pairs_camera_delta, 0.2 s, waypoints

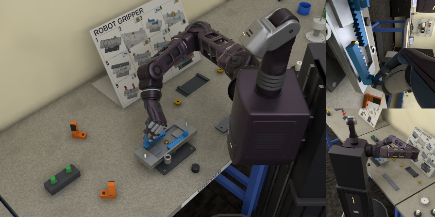R -48 90 1273, -47 86 17, 71 49 -50, 0, tips 13 32 104, 14 48 106, 6 38 52, -8 36 47, -18 35 43. Base. Camera 1046, 0 -72 -70

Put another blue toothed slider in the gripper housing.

position x=+0 y=+1 z=+1 rotation rx=+0.1 ry=+0.1 rz=+0.0 thumb thumb_x=+2 thumb_y=+9 thumb_z=-3 index index_x=+1 index_y=-10 index_z=-4 middle middle_x=+0 middle_y=+0 middle_z=+0 ring ring_x=+0 ring_y=+1 ring_z=+0 little little_x=+0 little_y=+0 little_z=+0 | base forward=+0 left=+0 turn_left=+0.0
